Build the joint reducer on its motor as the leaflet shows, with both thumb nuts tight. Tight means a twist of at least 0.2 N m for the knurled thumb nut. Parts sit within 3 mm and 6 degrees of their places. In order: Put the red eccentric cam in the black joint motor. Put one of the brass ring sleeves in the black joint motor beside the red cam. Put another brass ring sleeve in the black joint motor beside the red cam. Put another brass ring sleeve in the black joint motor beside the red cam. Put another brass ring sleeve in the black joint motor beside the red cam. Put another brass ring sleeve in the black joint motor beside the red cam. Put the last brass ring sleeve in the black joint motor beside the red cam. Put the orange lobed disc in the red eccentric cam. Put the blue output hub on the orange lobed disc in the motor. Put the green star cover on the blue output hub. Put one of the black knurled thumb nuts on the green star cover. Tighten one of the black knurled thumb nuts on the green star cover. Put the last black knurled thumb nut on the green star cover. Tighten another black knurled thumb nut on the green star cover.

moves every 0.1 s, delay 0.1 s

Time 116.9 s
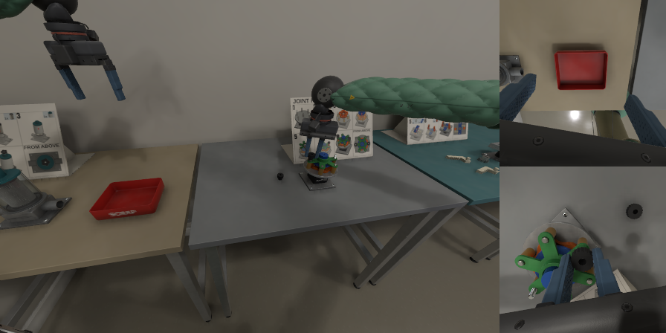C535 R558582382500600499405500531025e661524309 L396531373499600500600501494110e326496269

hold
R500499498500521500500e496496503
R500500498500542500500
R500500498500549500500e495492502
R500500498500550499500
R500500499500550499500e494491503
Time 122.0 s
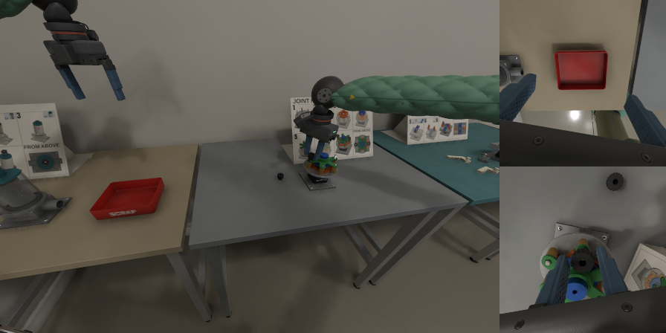C535 R558582382500600500427500568035e661522308 L396531373499600500600501494110e326496269

R501499498500447500500
R500498498500446500500e498510506
R500499499500446500500
R500499499500450500500
R501499499500471501500e498506504
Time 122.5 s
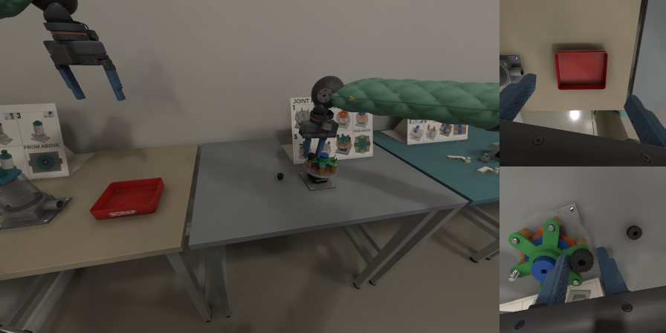C535 R557582382500600500404500473035e661528310 L396531373500600500600501494110e326496269

R502499499500491501500
hold
hold
R500499499500500500465
hold
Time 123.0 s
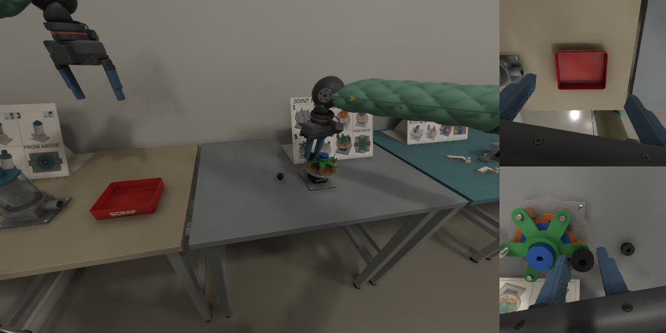C535 R558582382499600499410499457035e661527310 L396530373499600500600501494110e326496269

hold
hold
R500498498500504500500
R500498498500523500500
R500498498500543500500
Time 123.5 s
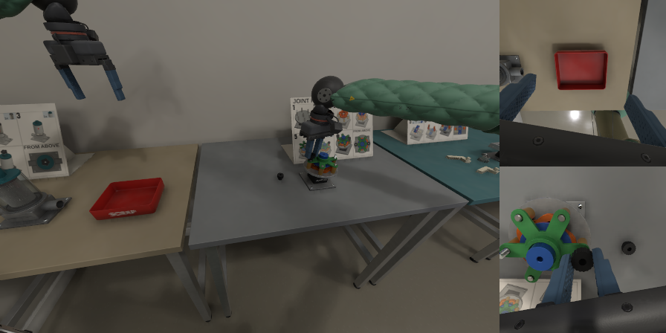C535 R558582382500600499404499471025e661527309 L396530373499600500600501494110e326496269

R500499498500552500500e496492502
R500499498500554500500
R500499498500555499500e495490502
R500498498500554499500
R500498498500554500500e495491502
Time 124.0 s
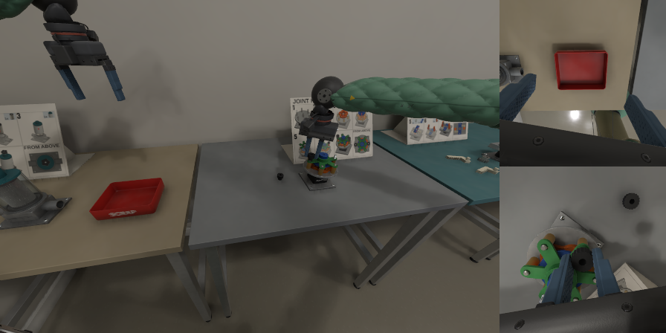C535 R558583382500600500425500566025e660522308 L396531373499600500600501494110e326497269

R500498498500553500500
R499498498500553500500e494490502
R499498498500555500500
R499499498500554500500e494489502
R499499499500553500500
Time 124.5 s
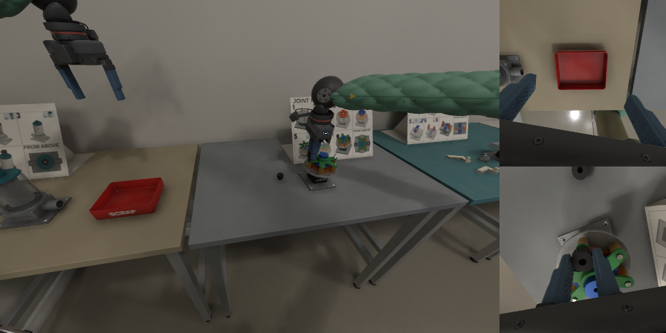C535 R558583382500600500516500599025e659515307 L396530373499600500600501494110e326496269

R499499499500555500500e493488502
R499499499500555501500
R499499499500554501500e493488501
R500499499500553500500
R500499499500554500500e492487502
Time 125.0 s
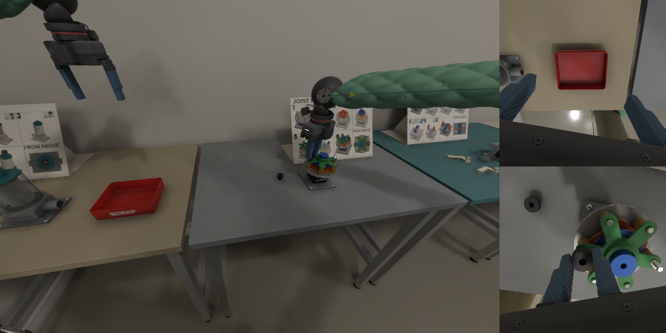C535 R558583382500600500592500538025e657508306 L396530373499600500600501494110e326496269

R500498499500555500500
R500499499500553500500e490486502
R500499499500553500500
R500499499500555500500
R500499499500553500500e489484501
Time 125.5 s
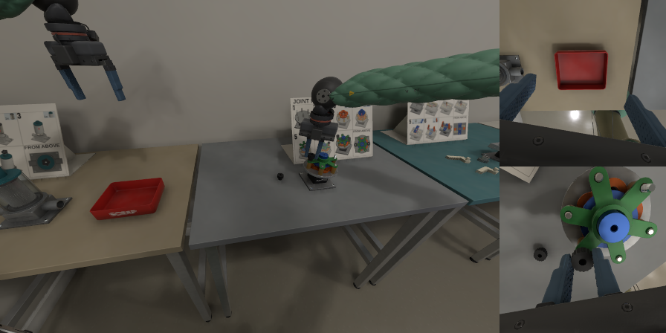C535 R558583382500600500579500439025e654500304 L396531373499600500600501494110e326496269

R500499499500553500500
R501499499500553500500
R501499499500554500500e486482501
R501499499500549500510
R501499499500531500500
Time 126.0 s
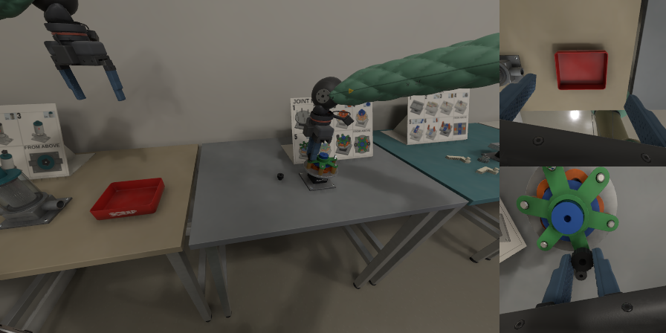C535 R558583382499600500493500400025e648489302 L396531373499600500600501494110e326496269

hold
R501498499
R501498498500496500500
R501498498500477500500
R501498498500457500500e505518509
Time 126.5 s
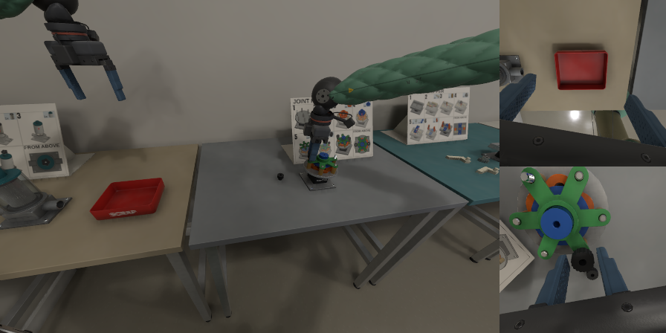C535 R558583382500600499498499400035e649490302 L396531373499600500600501494110e326496269

R501499499500448500500
R501499499501447500500
R501499499501446501500e506521508
R500499499500447501500
R500498499500447500500
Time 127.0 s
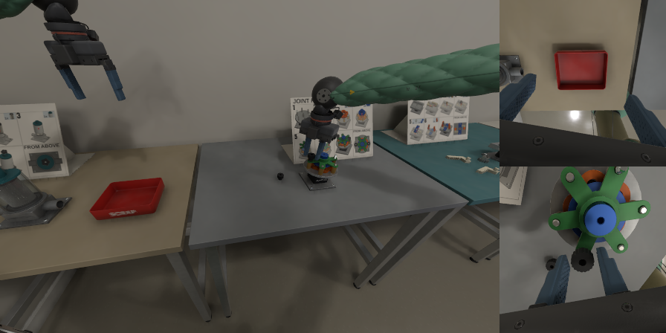C535 R558582382500600499589500454035e654500304 L396530373499600500600501494110e326496269

R501499499500446500500e504518508
R501499499500447500500
R501499498501448500500e503517507
R501499498501447501500
R501499499500447501500e502516507
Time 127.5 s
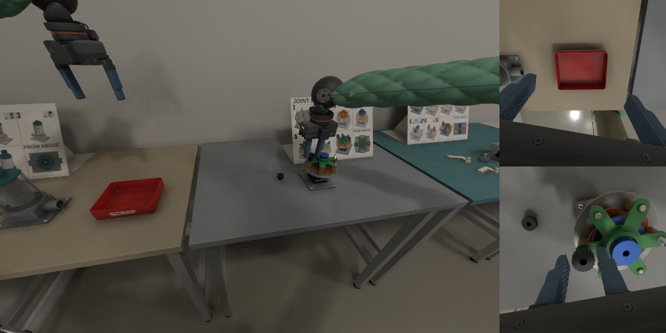C535 R558582382500600500590500543035e658509306 L396530373500600500600500494110e326496269

R501499499500447500500
R500499499500447500500
R500499499500446500500e501515507
R501499499500447500500
R501499498500447501500e500513506
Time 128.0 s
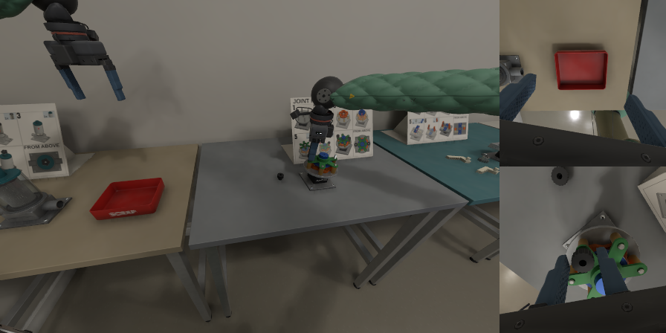C535 R558583382500600500511500599035e659516307 L396531373499600500600501494110e326496269

R501499498500447501500
R501498499500446500500
R501499499500446500500e499513507
R500499499500447500500
R500499499500448500500e499512506
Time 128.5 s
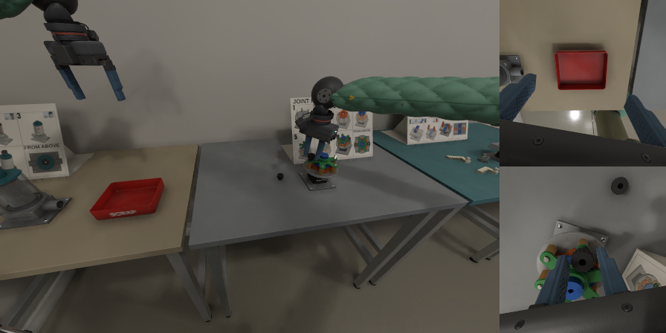C535 R558583382500600499421500561035e661523309 L396531373499600500600501494110e326496269

R501499499500446501500
R501499499500446501500e499511505
R501499498500447500500
R501498498501450500500
R501499499500469500500
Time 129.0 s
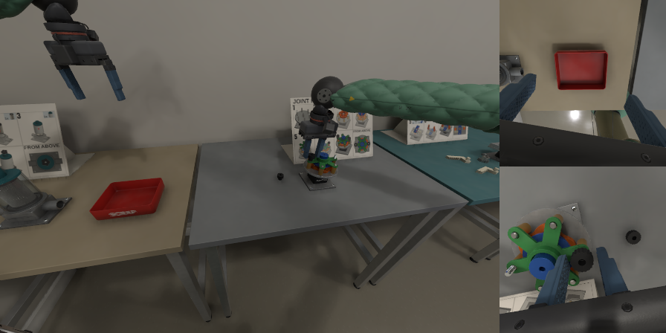C535 R558583382500600500406500465035e662528310 L396531373499600500600501494110e326496269

R501499499500490500500
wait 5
R501498498
hold
hold
hold
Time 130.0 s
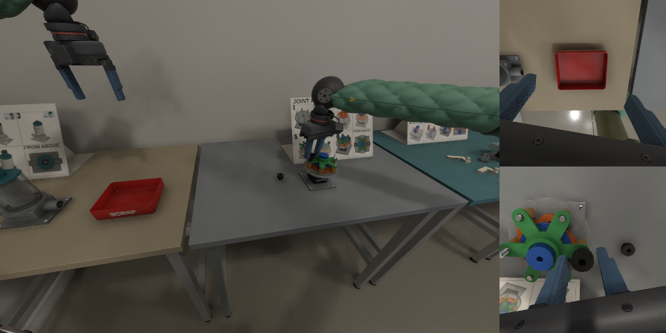C535 R558582382500600500410500457035e662529310 L396531373499600500600501494110e326496269

R501499499500500500465
hold
hold
hold
R500499499500512500500e496495503
R500499499500534500500
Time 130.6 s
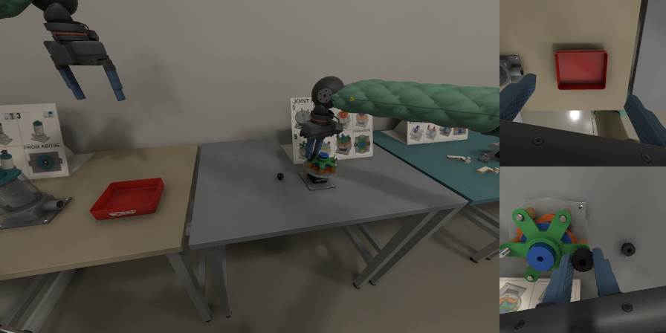C535 R558583382500600499407500464025e661528310 L396531373499600500600501494110e326496269

R500499498500549500500
R501499499500553500500e496493502
R501499499500553500500
R501499498500553500500e495492502
R501499498500553500500
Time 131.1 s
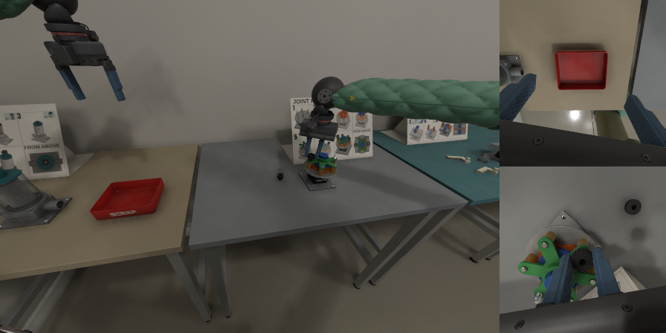C535 R558583382499600500418500557025e661523308 L396531373500600500600500494110e326496269

R501499498500554500500e494489502
R501499498500554500500
R501499498499552499500
R501499498499553499500e493489503
R501499498500553500500
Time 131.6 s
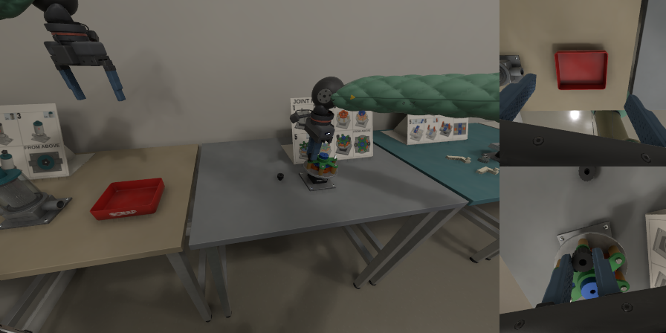C535 R558583382500600500506500600025e660517307 L396531373499600500600501494110e326496269

R501499498500554500500e493489502
R501499498499554500500
R501499498499554500500e492488502
R501499498499553500500
R501499498499554500500e491487503
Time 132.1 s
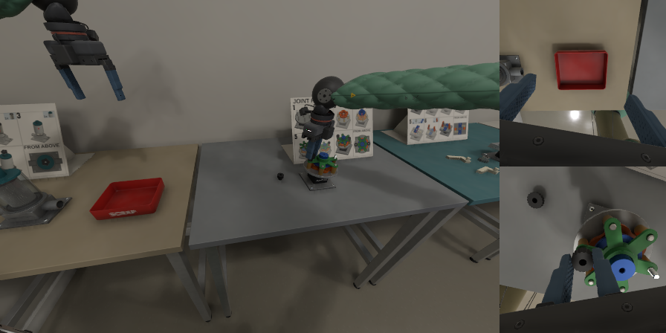C535 R558582382499600500589501545025e658509306 L396530373499600500600501494110e326496269

R501499498499553500500
R501499498499553500500
R501499498499554500500e490486502
R500499498499553500500
R500499498499553499500
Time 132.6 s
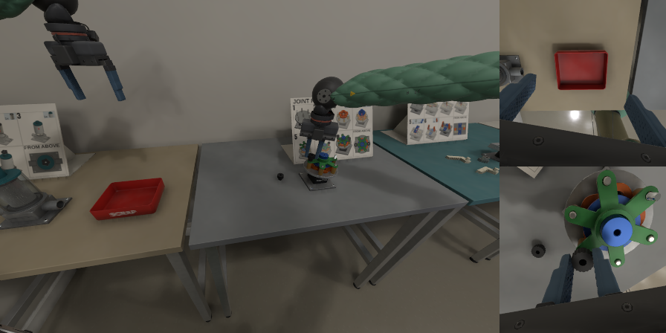C535 R558583382499600500585500448025e655501304 L396531373499600500600501494110e326496269

R500499498499553500500e488484502
R500499498500554500500
R500499498500554499500
R500499498499552499500e485483502
R500499498499542500510
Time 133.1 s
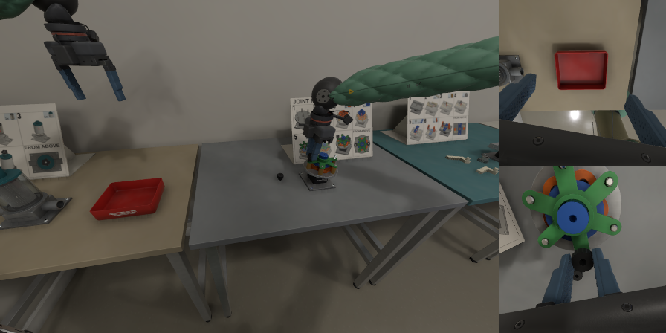C535 R558583382500600500500500400025e649490302 L396531373499600500600501494110e326496269

R500499498500519500500
hold
hold
hold
hold
R501498499500488500500
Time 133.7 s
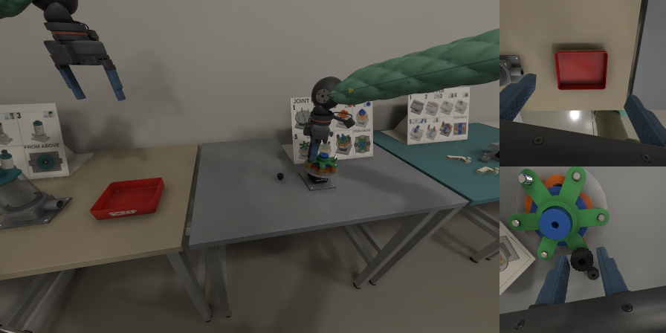C535 R558583382500600500483500401035e648488301 L396530373499600500600501494110e326496269

R501499499500466500500
R501499499500451501500e507521509
R501499499500447501500
R501499499500447500500
R501499498500447500500e504519509
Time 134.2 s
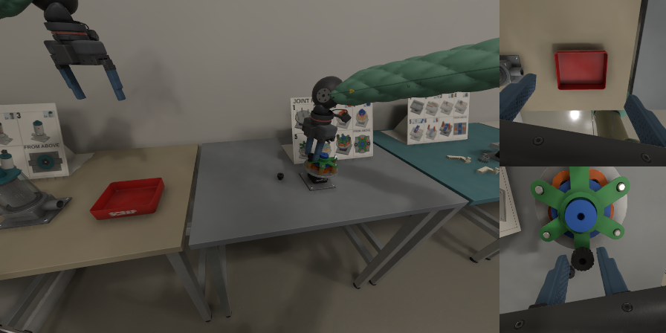C535 R558583382499600500555500416035e653498304 L396530373499600500600501494110e326496269

R500499499500447500500
R501499499501446500500
R501499499500447501500e504518507
R501499499500446501500
R501499499501446501500e502516507
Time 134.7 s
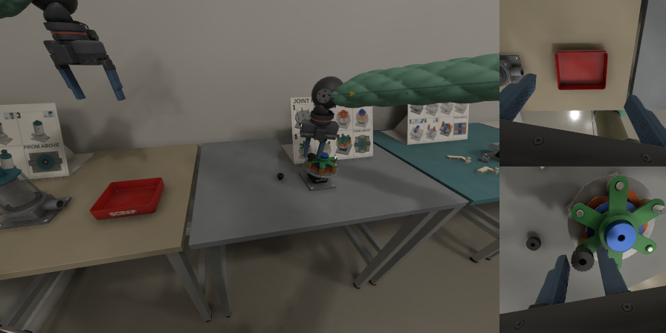C535 R558583382500600499600500503035e657507305 L396530373500600500600501494110e326496269

R501499498500447500500
R500498499500447500500
R501499499500446500500e502516507
R501499499500447501500
R501499499500446501500e501516507
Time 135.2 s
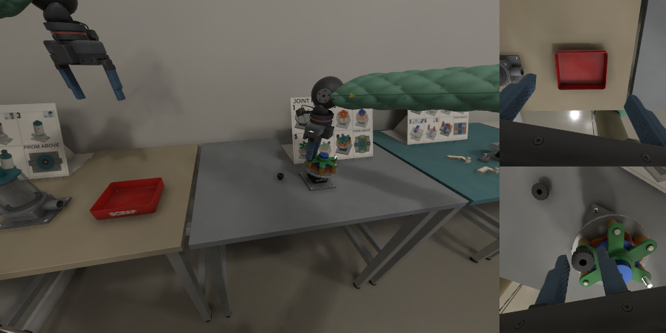C535 R558583382500600499549501587035e659514307 L396531373500600500600500494110e326496269

R501500499500447500500
R500499499501446500500e500513506
R500499498500447501500
R501499498500448500500e499512506
R501499499500447500500
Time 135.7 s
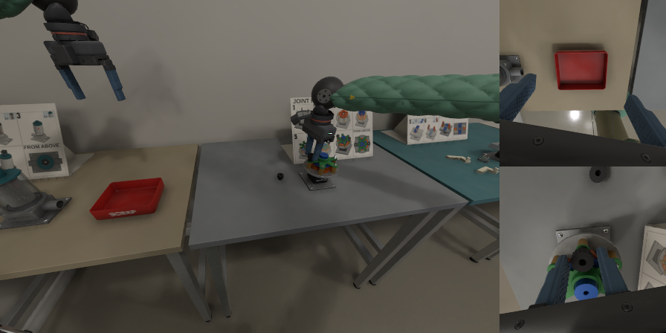C535 R558583382500600499452500588035e660521308 L396531373500600500600500494110e326496269

R501498499500446500500e499512506
R501499499500448501500
R501499499500446501500e499513506
R501500499500447500500
R501498499501447500500e497509506
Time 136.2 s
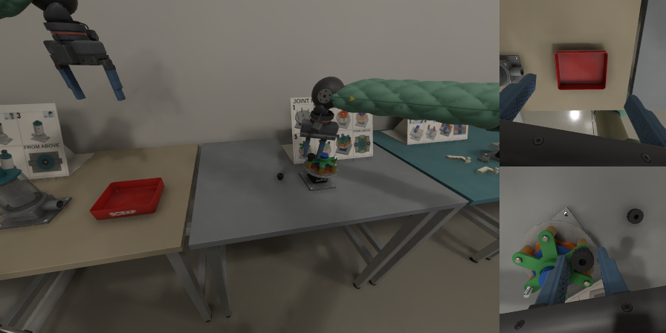C535 R558583382500600499400500503035e661527309 L396531373499600500600501494110e326496269

R501499499500459500500
R501499498500481500500
R500499498
hold
hold
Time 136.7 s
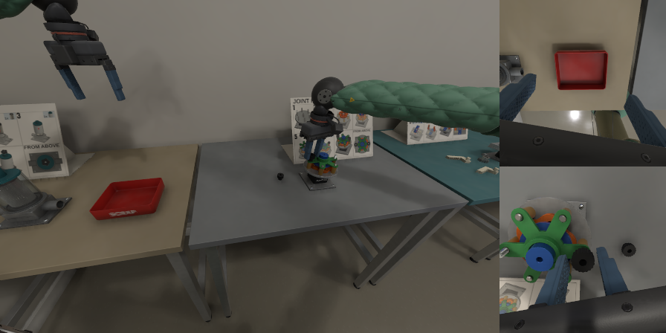C535 R558583382500600500410500457035e662529310 L396531373499600500600501494110e326496269

R501499499500500500465
hold
hold
hold
R501498499500513500500
R501499499500534500500e497496502
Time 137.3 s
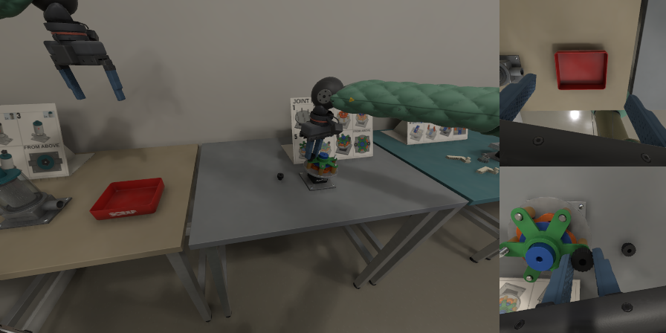C535 R558583382500600499407500464025e661528310 L396531373499600500600501494110e326496269

R501499499500549500500
R501499499500553500500e496492502
R501499499500553500500
R501499499500553500500e495491502
R501499499500553500500
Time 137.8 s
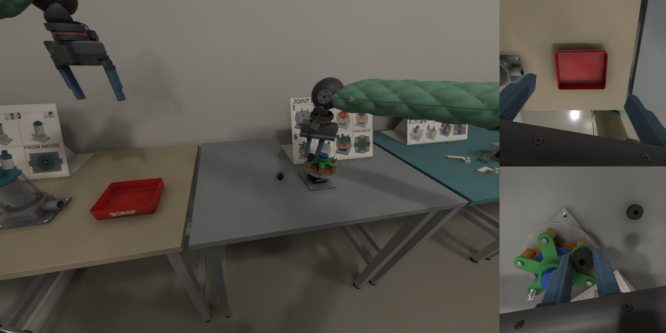C535 R558583382499600500413500549025e661523309 L396531373499600500600501494110e326497269

R501499499500553500500
R501499499500554499500e494491503
R500499499499553499500e494487502
R500499499500553500500
R500499499500553500500e494490502
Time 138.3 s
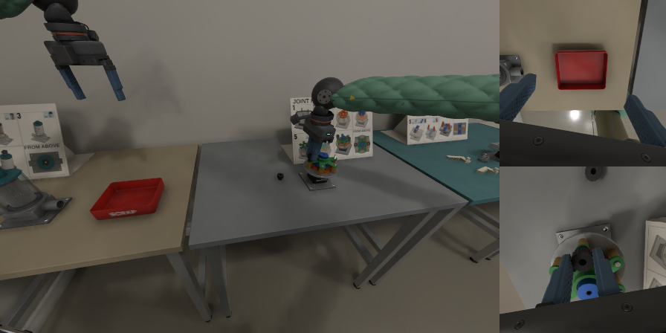C535 R558583382500600500497500600025e660517308 L396531373499600500600501494110e326496269

R500499499500554500500
R500499499500554500500e493488502
R500499499499552500500
R500499499499553500500e492488502
R501499500500553500500
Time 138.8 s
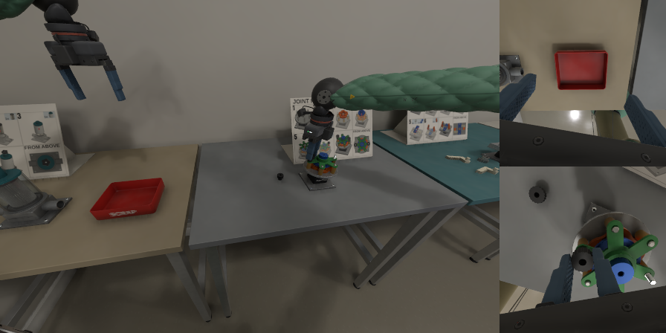C535 R558583382500600499588501547025e657510306 L396531373499600500600501494110e326496269

R501499500500554500500
R501499500500553500500e491486502
R501499500500553500500
R501499500500553499500
R501499500500553499500e489485502
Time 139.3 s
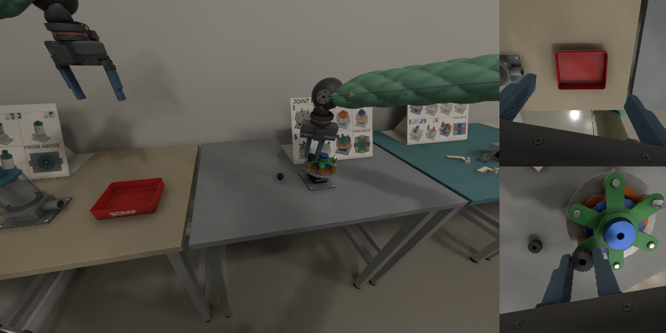C535 R558583382499600500590500457025e655502305 L396531373499600500600501494110e326496270

R501499500500554500500
R501499500500553499500e488483501
R501499499500553499500
R501499499500554499500e485481501
R501498499500541500510
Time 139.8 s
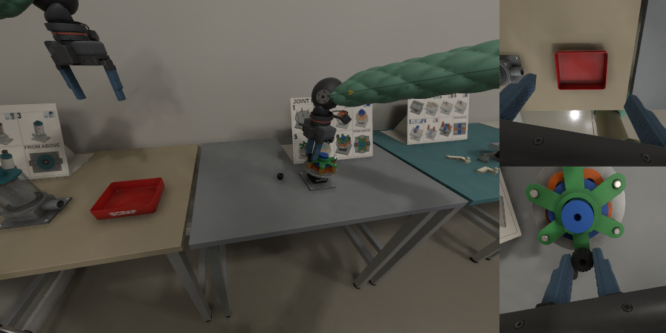C535 R558583382499600500511500401025e650491303 L396531373499600500600501494110e326496269

R501498499500520500500
hold
hold
R501499499500487500500
R501499498500466500500
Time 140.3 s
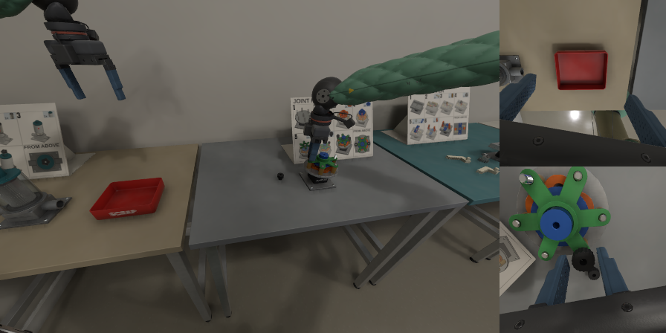C535 R558583382499600500486500401035e649490302 L396530373499600500600501494110e326496269

R501499498500452500500e506519509
R501499499500448500500
R501499499500446500500
R501499499500446500500e505519508
R501498499501447501500
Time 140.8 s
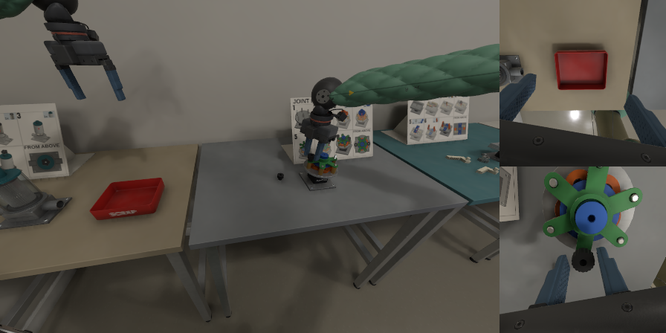C535 R558583382500600499571499429035e654500304 L396531373499600500600501494110e326496269

R500498498500447501500
R501499498500446500500e503517508
R501500499501446500500
R500499499500447501500e502516507
R501499499500448501500
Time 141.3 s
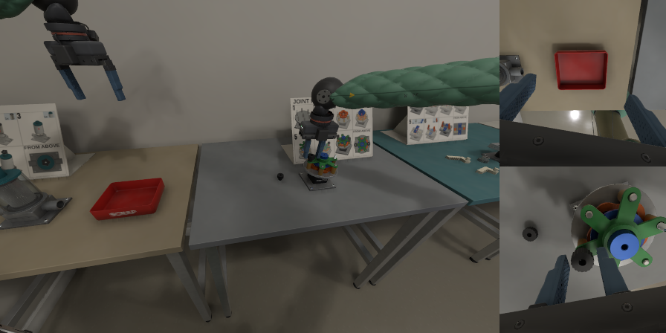C535 R558584382500600500597500524035e657509306 L396531373499600500600501494110e326497269

R501498499500447500500
R501499499500446500500e501515507
R500499499500447501500
R501498499501447501500e500513506
R501499499501447500500
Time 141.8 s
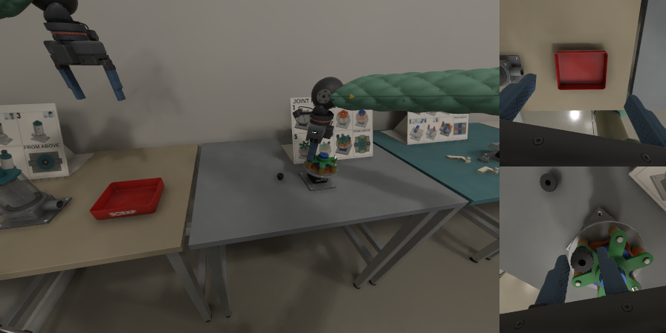C535 R558583382499600499530501595035e660516307 L396531373500600500600501494110e326496269

R500499498500447500500
R500499498500447500500e499513507
R501499499500448500500
R501499499500446500500e499512506
R501500499500446501500
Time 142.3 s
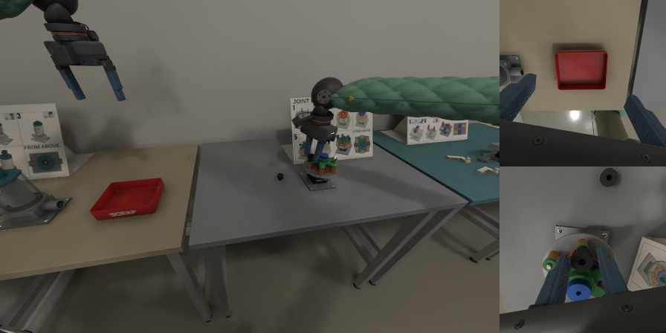C535 R558583382500600500434500575035e661523309 L396531373499600500600501494110e326497269

R501498499500447501500e499512505
R501499498500447500500
R501499499500448500500e498510506
R501498499500446500500
R501498499501458500500
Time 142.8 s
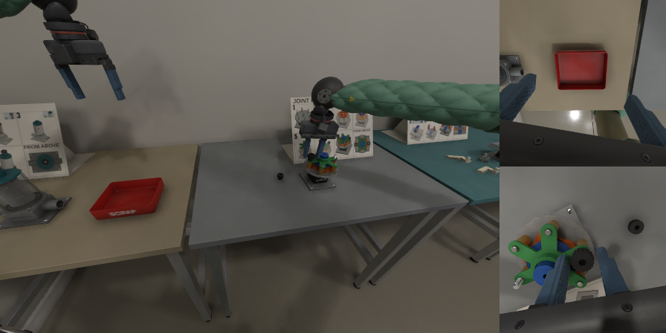C535 R558583382500600499401500483035e661528310 L396530373499600500600501494110e326496269

R501499498500481500500
R501499498
R500499499
hold
R501499499500500500465
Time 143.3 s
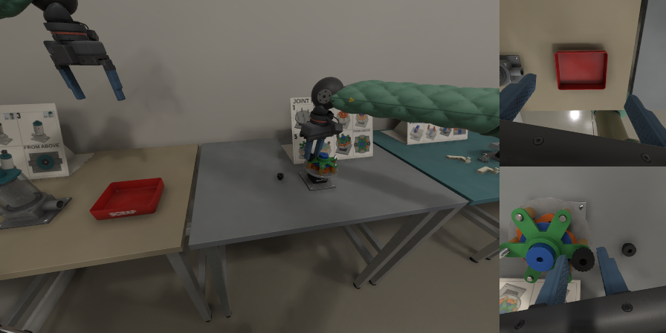C535 R558583382500600499410500457035e661529310 L396531373499600500600501494110e326496269

hold
hold
hold
hold
hold
R501498499501512500500
